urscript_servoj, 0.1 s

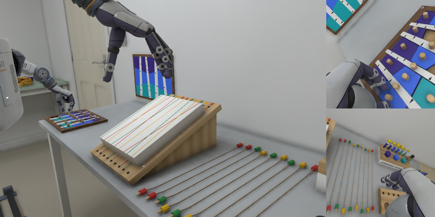R joints -2 115 18 111 102 -62 30, 490 -388 331, 0 0 -100, 100 0 0, 96, tips 15 -12 123, 21 106 124, 4 106 125, -13 107 122, -28 104 102. L joints 66 136 -103 121 107 -22 -22, 202 563 46, -4 -3 -100, -99 -14 4, 16, tips 15 -31 125, 24 -62 126, 7 -62 125, -10 -41 64, -22 -40 58. Torso joints 617. Base. Camera 423 -898 397, 21 94 -27, 97 -24 -5
servoj([-0.0281, 2.0110, 0.3218, 1.9324, 1.7774, -1.0899, 0.5260]) # right
rq_move(0) # right
set_thumb([0.015, -0.012, 0.123]) # right
set_index([0.021, 0.106, 0.124]) # right
set_middle([0.004, 0.106, 0.125]) # right
set_ring([-0.013, 0.107, 0.122]) # right
set_little([-0.028, 0.104, 0.102]) # right
servoj([1.1441, 2.3705, -1.8042, 2.1177, 1.8649, -0.3784, -0.3838]) # left
rq_move(212) # left
set_thumb([0.015, -0.031, 0.125]) # left
set_index([0.024, -0.062, 0.126]) # left
set_middle([0.007, -0.062, 0.125]) # left
set_ring([-0.010, -0.041, 0.064]) # left
set_little([-0.022, -0.040, 0.058]) # left
set_torso([0.617])
set_base([0.000, 0.000, 0.0000])

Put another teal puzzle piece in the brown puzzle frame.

servoj([-0.0363, 2.0161, 0.3248, 1.9293, 1.7793, -1.0856, 0.5265]) # right
servoj([1.0226, 2.3329, -1.7170, 2.1550, 1.7787, -0.3139, -0.1930]) # left
rq_move(184) # left
set_thumb([0.015, -0.026, 0.124]) # left
set_index([0.023, -0.068, 0.125]) # left
set_middle([0.007, -0.068, 0.125]) # left
set_ring([-0.010, -0.041, 0.065]) # left
set_little([-0.022, -0.040, 0.059]) # left
